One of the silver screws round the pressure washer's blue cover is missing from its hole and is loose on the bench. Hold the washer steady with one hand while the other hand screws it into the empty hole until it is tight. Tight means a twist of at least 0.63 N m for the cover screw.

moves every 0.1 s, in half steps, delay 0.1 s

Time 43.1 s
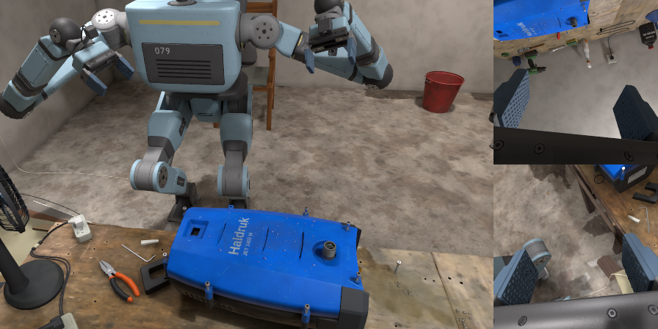C535 R411593473571564470454510412094e306626515 L549579465495563423588466467094e610616546

hold
R500496500 L500494500
R500482500e500482500 L500482500e500482500
R500466500e500464500 L500466500e498468499
R500454500e501454498 L500454500e500454500
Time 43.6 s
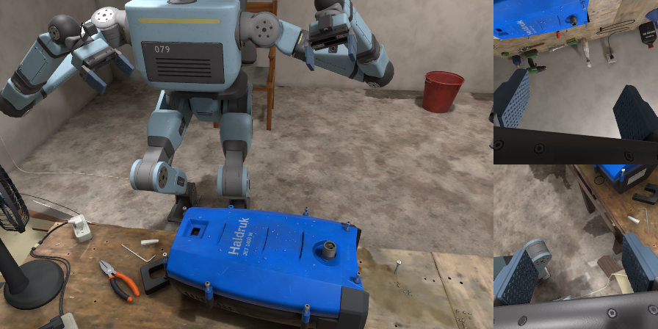C535 R411588473571564470454510412094e306622515 L549574465495563423588466467094e610612546

R500448500e502452494 L500448500e504444500
R500454500e501456496 L500454500e502452501
R500460500e500460500 L500460500e500460500
R500462500e499462502 L500462500e500462500
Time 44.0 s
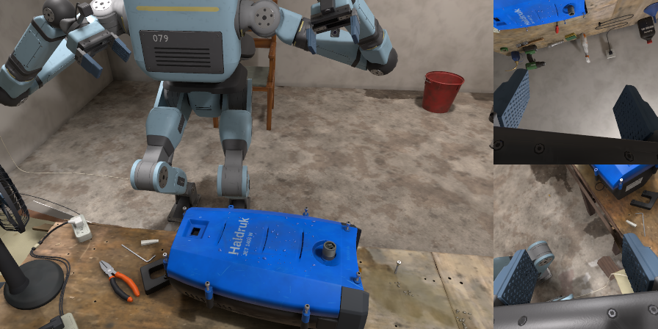C535 R411578473571564470454510412094e306612514 L549564465495563423588466467094e611601546

R500464500e499462502 L500464500e498464499
R500474500e498468506 L500474500e496478500
R500488500e498484506 L500488500e496492500
L500498500
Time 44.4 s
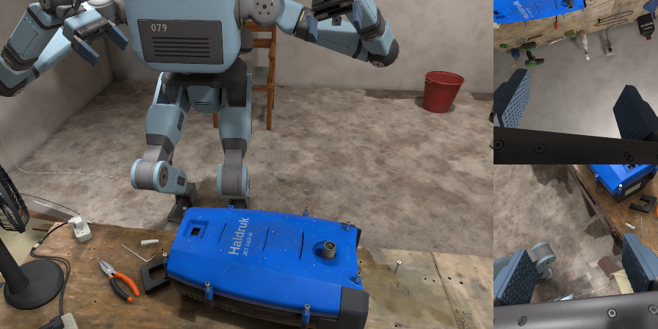C535 R411572473571564470454510412094e305606515 L549558465495563423588466467094e610596546

hold
hold
hold
R501510492501500503464 L506512490504498501460
R502524479504500506500 L513528477507498503460
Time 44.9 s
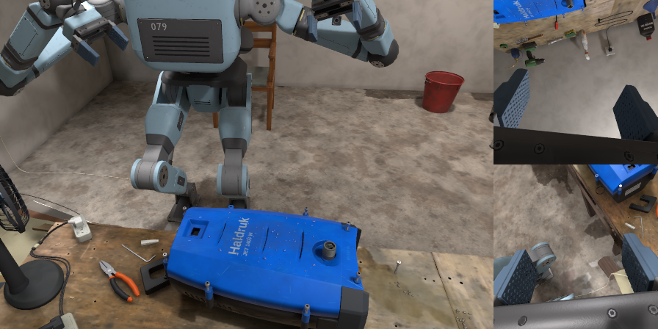C535 R411573473571564470454510412094e306606515 L549559464495563423588466467094e610596546

R503544460506502513500 L523550457516496504460
R504560446508502518500 L532568440521494506460
R504572435511502521500 L538580431524492505466
R504578431513502522500 L538584429526492506500
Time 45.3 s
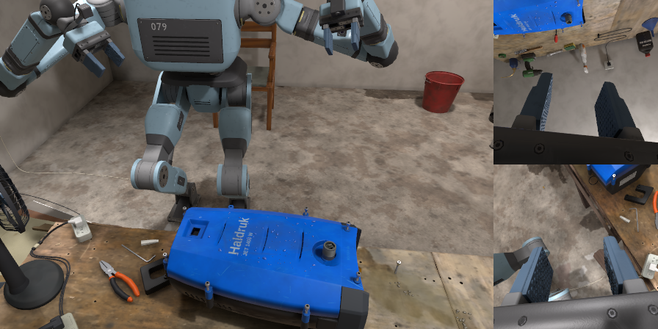C535 R412584463563573473452509413058e309606512 L555571454496573432591474467031e610596546

R504580429513502522500 L539584427526490506500e493500474
R502582430510502523500 L541584428526490506500e483518461
R504582431510502523500 L542584426526490506500e474528451
R504578429510504523500 L541584428525490503500e468532445
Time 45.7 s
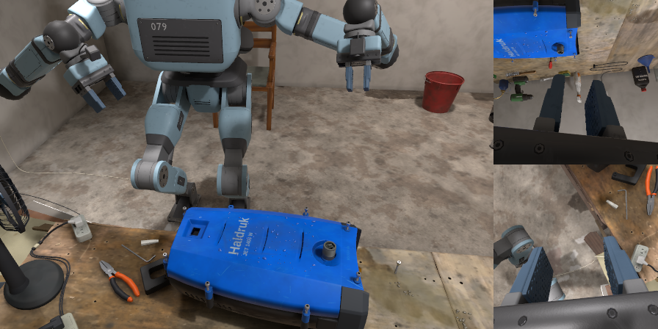C535 R412602447549585480449509414058e316606506 L564590438496585448594485469026e606599538

R504578429510504523500 L539584427525490503500
R504580431511504526500 L539584427526490504500
R504580431509504525500 L539582427525488501500
R504580431510502523500 L539584427525488501500
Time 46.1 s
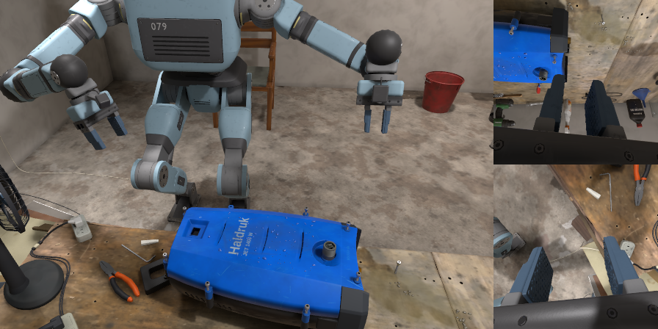C535 R413620431532594487446507416058e327604499 L573609422497594466596493475026e598605524

R501584436510502523500 L538584429525488501500
R504586441508504523500 L538586431526488499500
R504592450508504523500 L534590434524488499500
R504596457510502523500 L528594438524490499500
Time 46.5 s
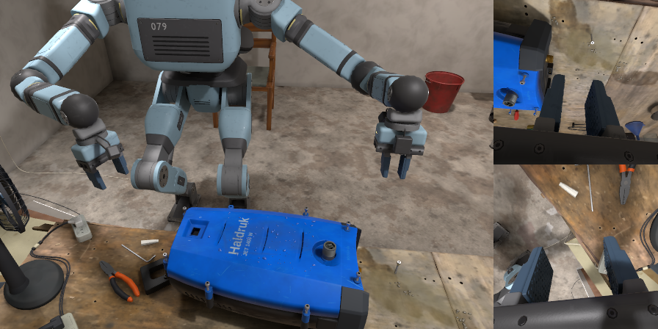C535 R414639418514599494443504418058e342604493 L581628406499599485598499483026e586607508

R505600465507502520500 L523600447520490499500e428500427
R506600474504502517500 L516604455516492498500e426500432
R507596483 L510604463
R507588488 L505598470503498499500
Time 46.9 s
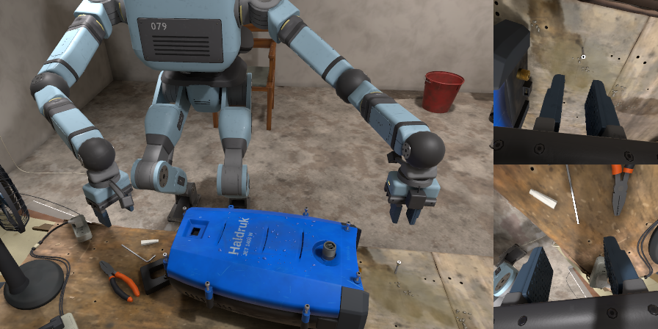C535 R415661411500600500442500419058e357607491 L586651395500600500599500489026e570606493

R505564493 L501574481
R503538497 L498546489
R503518499 L500520494
hold
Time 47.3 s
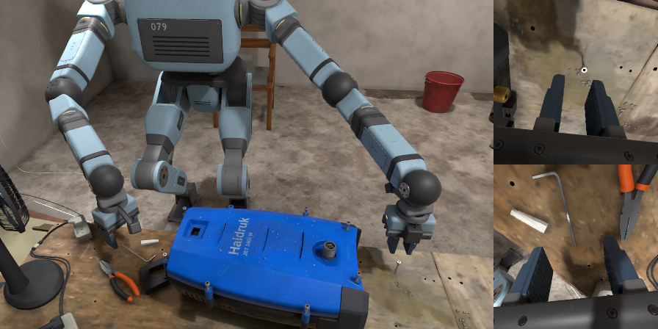C535 R415674409500600500442500419058e362610492 L586666392500600501599500490026e562605487

hold
hold
R499506502500500500461 L503506499497500501495
R499516504 L504514500496500500500
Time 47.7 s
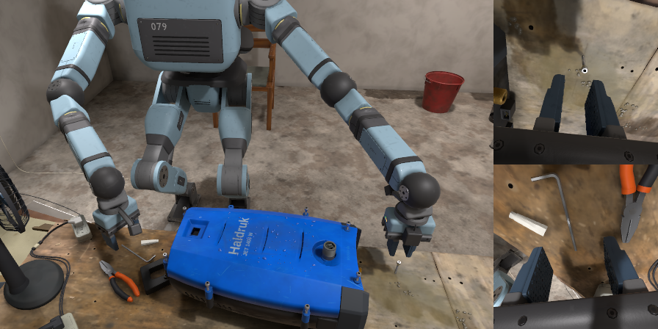C535 R416674409500600500442500419055e362610492 L587666391500600500599500489026e562605487

R499528508 L509524499492502499500
R498536510 L513532501489502500500
R497538507500498500500 L511534500493500502500
R498536506 L506530500
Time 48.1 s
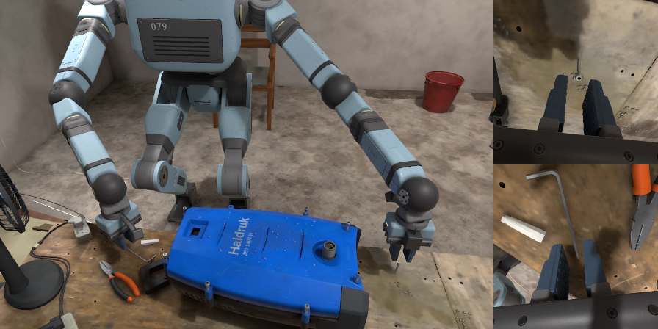C535 R415682411500600500442500418019e362613493 L589673391499600494599500489021e563608489

R500528504500500500500 L503524499
R501520503 L502520501498500499500
R500514500 L500512500
R498510499500500500481 L500508500500500500479
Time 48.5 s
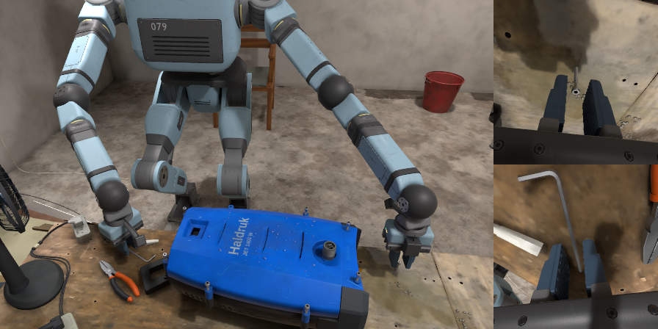C535 R415687412500600500442500418019e364615494 L589677392499600493599500489021e561608488

hold
hold
hold
hold
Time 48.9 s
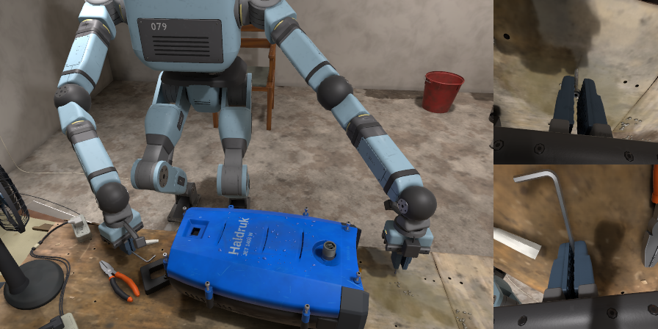C535 R415687412500600500442500418003e364615494 L589677391499600493599500489008e560607487

hold
R500496500 L497484501
R500490500 L495464502
R500480500 L491432507
R500472500e489498500 L487404510e548506536
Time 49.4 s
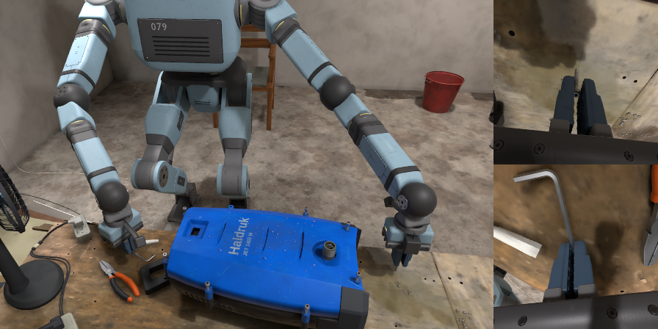C535 R415686412500600500442500418003e363614494 L588672392500600493599500489008e566609492

R500460500 L480390514500504500500
R502454501499500497500 L470388516502508501500
R506446502496496488500 L450398519502520501500
R509442505494492478500 L429412524502532501500
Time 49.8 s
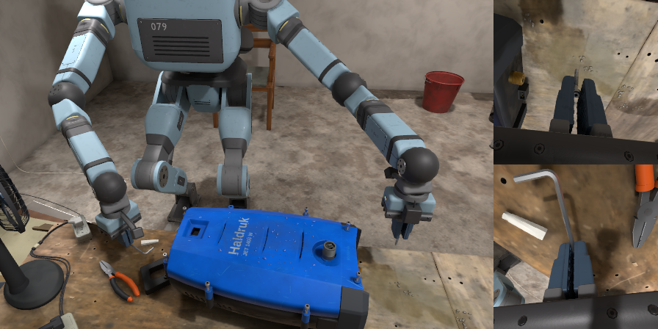C535 R415676412502600499443500418003e357613494 L583648395500600493599499484008e575608498

R511440511491490473500 L409436529502538501500
R514442514492490471500 L395458532502538501500e502516511
R517444517491490473500 L386480533502538501500e493524508
R521446523489490472500 L383496531502540501500e486524503
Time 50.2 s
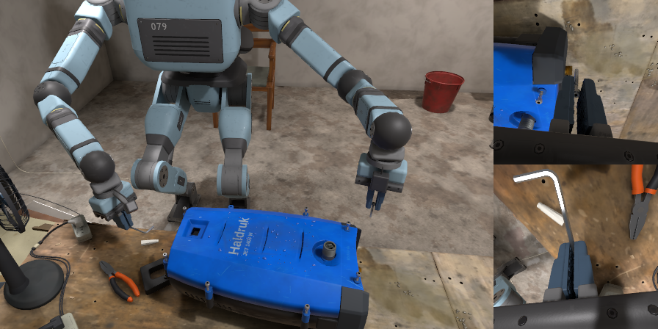C535 R418663414522597493450506414003e345614497 L562635402498600494590499457008e577610501

R523450528489490472500 L382500533501540503500e483522500
R523452530489490472500 L382500533501538503500e480522496
R526454534489490472500 L383502531502538501500e473520492
R527456536487490473500 L383502531502538501500e473514487
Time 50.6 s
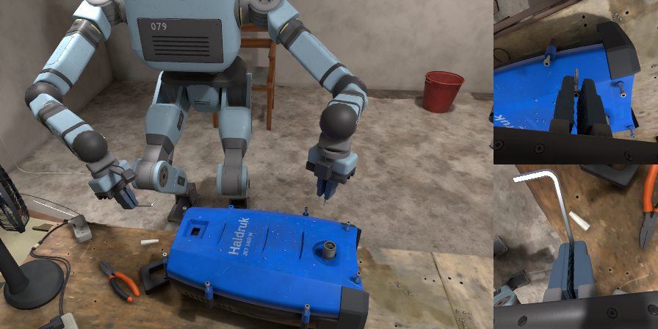C535 R423652421543590488458508410003e337618502 L536635409496600495574500433008e572615501

R527456536487492473500 L384500532499538502500e482498485
R529458537487492473500 L389500532499536502500e479496481
R529456537487492473500 L397502526499534502500
R526458538487492473500 L406508521499530502500
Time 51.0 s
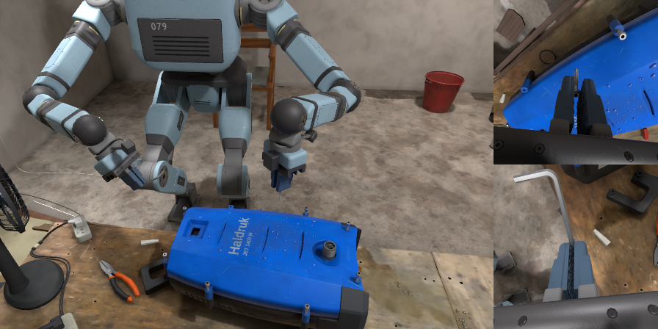C535 R429642429561577482465506406003e331623508 L511635416495600496552500415008e567616497

R525460535486494475500 L415514514499520502500
R523464530487494478500 L426518508500510500500
R518470526490494481500 L441520503
R514478520492496486500 L453520499
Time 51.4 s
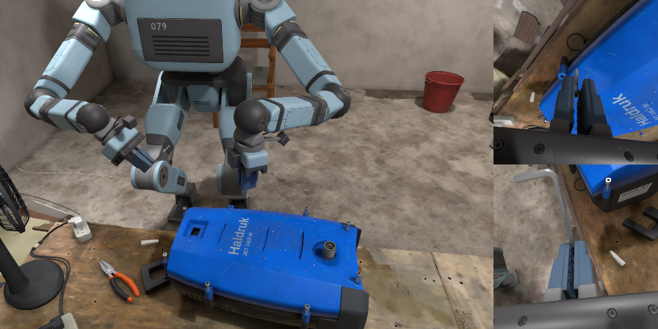C535 R435633436574563478471502404003e329628513 L493638419494600497540500408008e559618493

R510484513493498491500 L468516498
R508492507496498494500 L484510498
R503496503
hold
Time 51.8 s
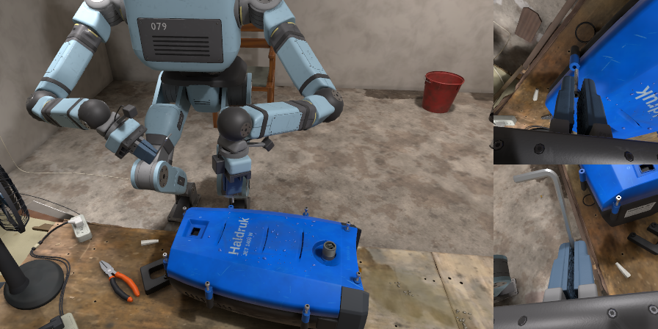C535 R436630439579557477472500404003e328629515 L487641418494600497540500409008e555619492

L500500500
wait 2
L498502499502500501500
L496506500
L496508500
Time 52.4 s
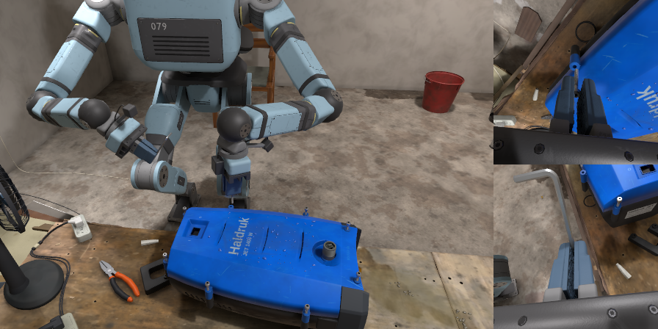C535 R436630439579557477472500404003e328629515 L487642418494600498540500409008e555619492

L496508500502500501500
L498508499e493510502
L500510500
L500510500
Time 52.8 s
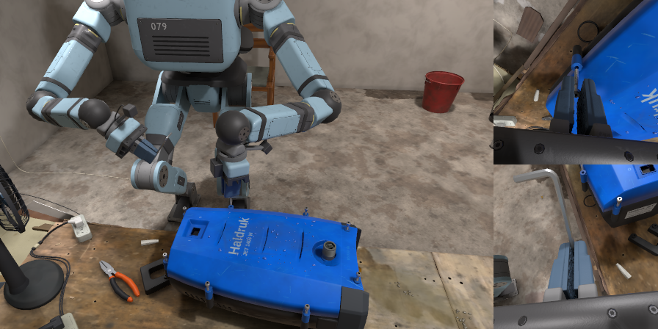C535 R436630439579557477472500404003e328629514 L486644418493600498540501409008e554621492

L502508501
L501508503
L499512502
hold
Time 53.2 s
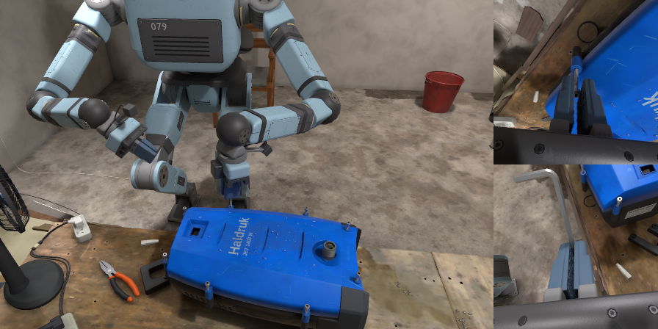C535 R436630439579557477472500404003e328629515 L486644418493600498540501409008e554621492

L500514500
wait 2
L500506500
L498502499500500500500
hold
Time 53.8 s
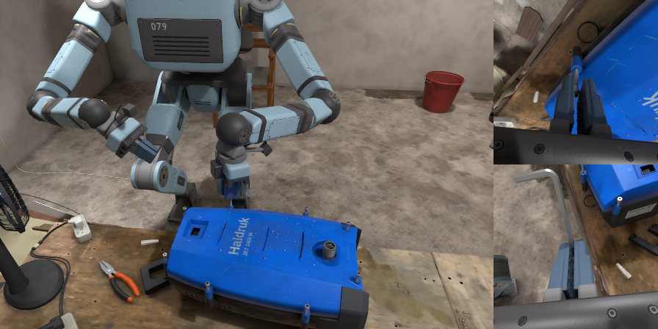C535 R436630439579557477472500404003e328629515 L486644418493600498540501409008e554621492

L497502501
hold
L500502500
L500504500
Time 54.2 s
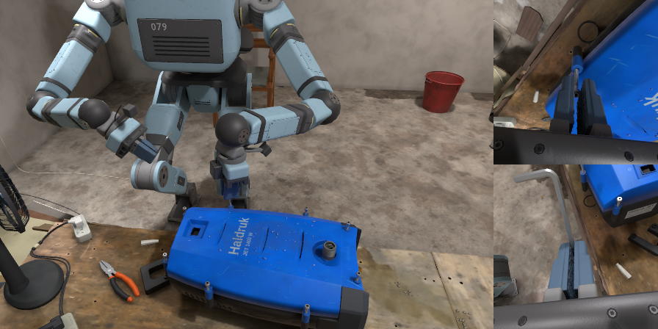C535 R436630439579557477472500404003e328629514 L486645418493600498540501409008e554621492

L500504500
hold
hold
L500506500
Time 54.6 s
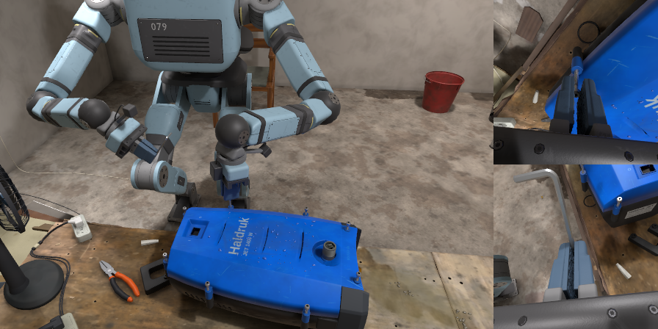C535 R436630439579557477472500404003e328629514 L486645418493600498540501409008e554621492

L500510500
L500512500
L500514500
L500514500
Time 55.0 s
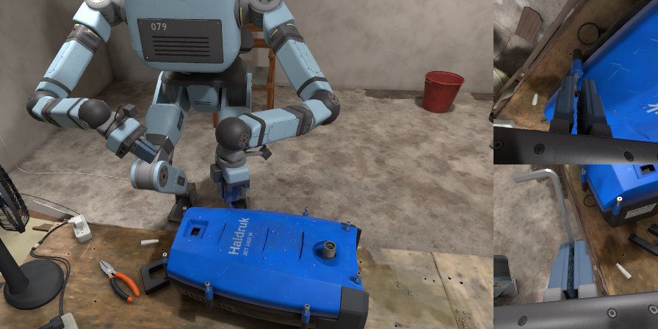C535 R436630439579557477472500404003e328629514 L486648418493600498540501409008e554622493

L500514500
L500512500
L500510500500500500510
L500506500500500500507
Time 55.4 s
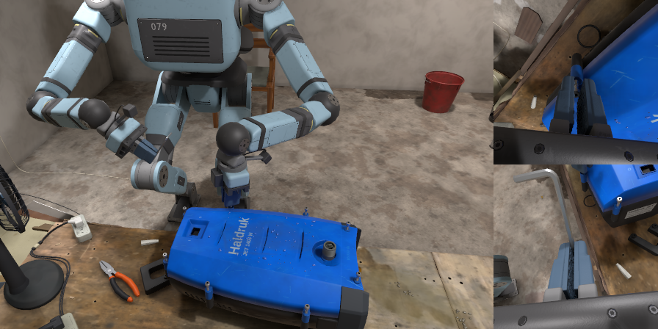C535 R436630439579557477472500404003e328629514 L486651418493600498540501409017e554623493

hold
hold
hold
hold
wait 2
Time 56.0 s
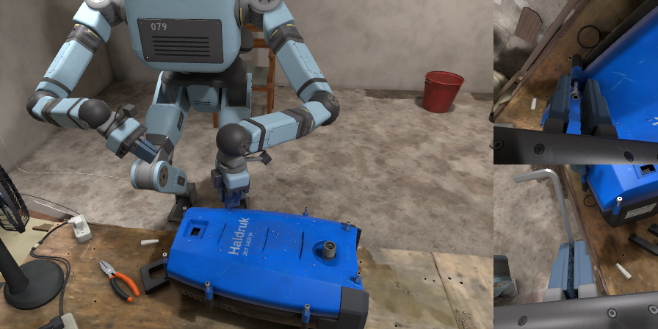C535 R436630439579557477472500404003e328629514 L486651418493600498540501409015e554623493

R502500501 L500482500
R504500500 L500466500500504500500
R510500497 L497460501500524504500
R513500494 L497462503500546511513
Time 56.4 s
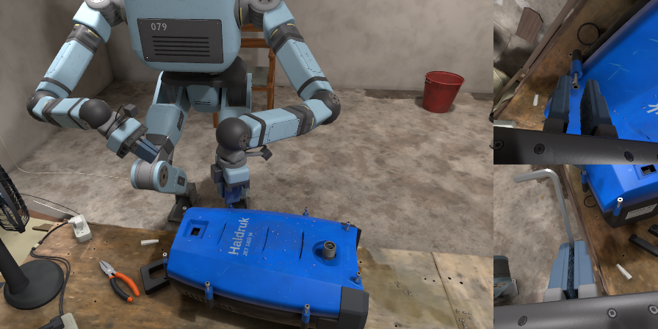C535 R438630439579557477472500404003e329629514 L486645418492600499533501406015e555620492

R517502494 L497462503499558514500e511486498
R522500494 L497462503496562516500
R526500493 L496464505494564515500
R531500491 L498464506492564516500
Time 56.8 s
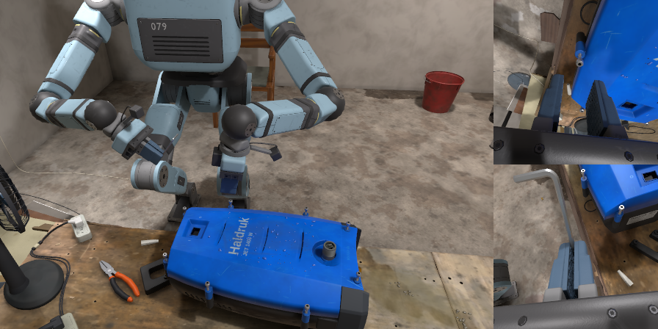C535 R442630437579557477472500404003e333629512 L485637419481598502487500401028e558617491

R535500488 L495464507491562518500
R539500487 L494464509491562518500
R539500487e537504487 L496464511489562517500e508494501
R539500489 L496464511486562518500
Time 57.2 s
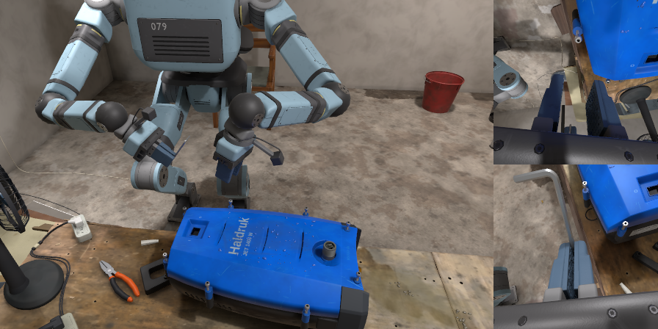C535 R451630435579557477472500404003e341629508 L484629421470595507443488419028e560614491

R539500489 L493464512484562519500
R539498487 L495464513481560521500
R537500489 L494464515480558522500
R534500490 L494466515479558522500
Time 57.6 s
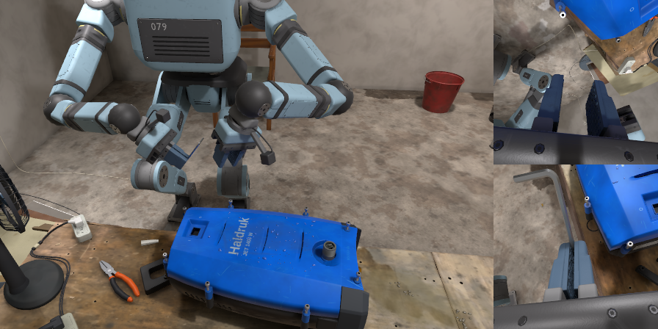C535 R459630432579558477473500404003e348628505 L483621424459591510417467456028e563612491

R527500491 L494466515477558521500
R524500492 L494464515477556521500e501502503
R519500495 L495466513476554523500
R514500497 L493470512477550521500
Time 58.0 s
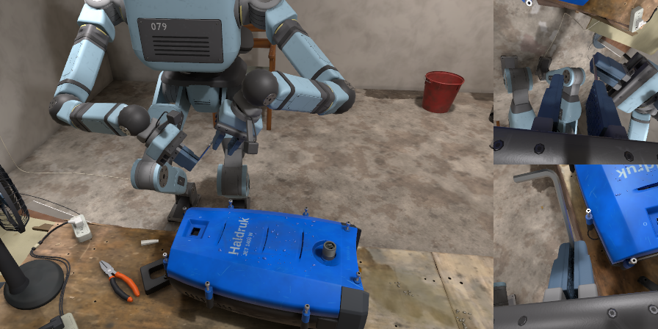C535 R465630430579557477472500404003e354627503 L481613427449585514414449501028e564612492

R508500497 L496478509483536517500
R505498498 L498486506489522511500
L499494504494510504500
hold
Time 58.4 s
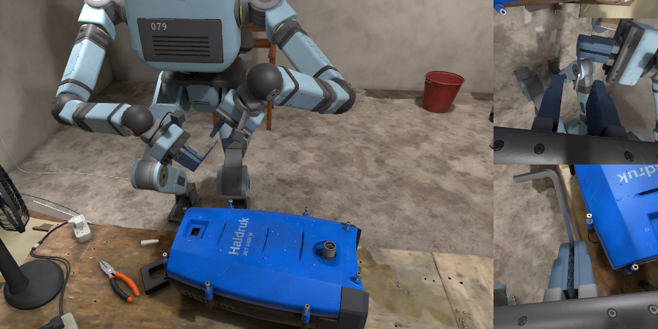C535 R466630430579557477472500404003e355626503 L481609429445582516421443523028e564612492

hold
hold
L496508500500500500491
L490514503
L485522505
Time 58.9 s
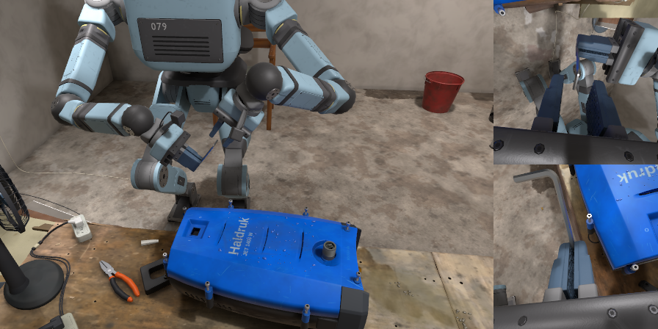C535 R466630430579557477472500404003e355626503 L480610429445582516421443523028e564613493

L483526506
L483524506
L485520505
L490514503
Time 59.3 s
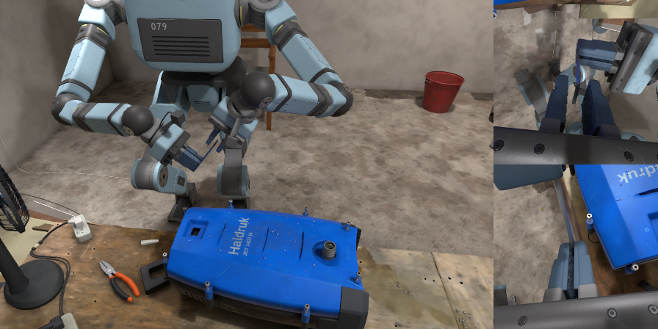C535 R466630430579557477472500404003e355626503 L476615430445582516421443523019e562616493

L495510502
hold
hold
L501498498500498500481
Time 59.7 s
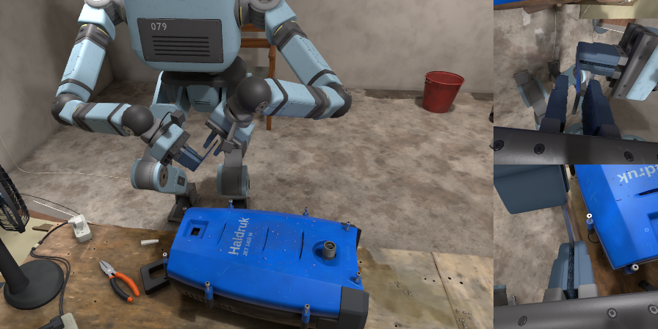C535 R466630430579557477472500404003e355626503 L475617431445582516421443523019e562616494

hold
L500500500
hold
hold
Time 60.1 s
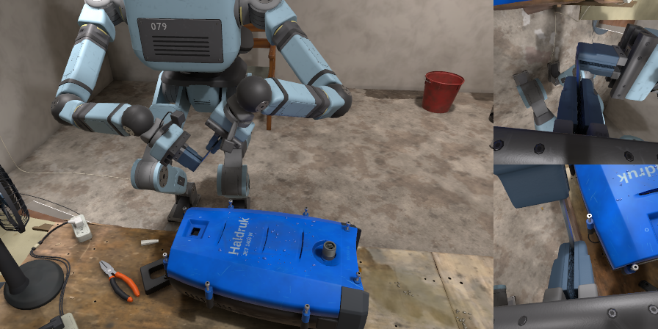C535 R466630430579557477472500404003e355626503 L475617431445582515421443522004e562616494

hold
R500500500500502500527
hold
hold
hold
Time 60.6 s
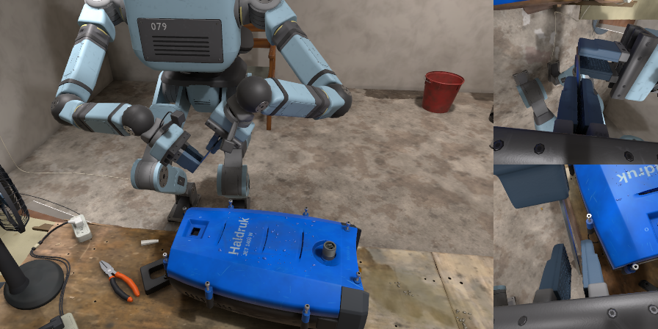C535 R466630430578557477472500404030e355626503 L475617431445582515421443522004e562616494

hold
hold
R493496502
R481486505
R457484505500498496500 L501500498503496499500
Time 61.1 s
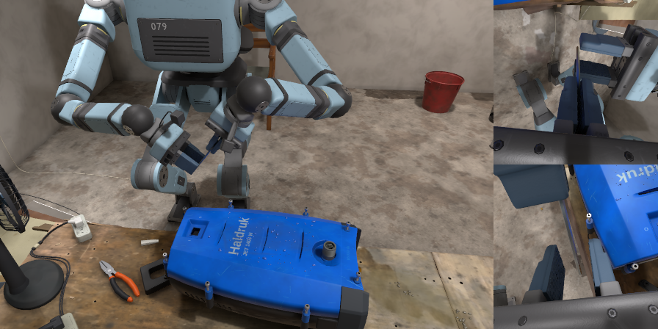C535 R465629430578557477472500404030e353626503 L475617431445582515421443522004e562616494

R430492498498496489500 L501500496506490496500
R427524482497494481500 L503500493513476488500
R450566463495490474500 L504502489521460480500
R470590452493490469500e532556538 L508504484527448476500
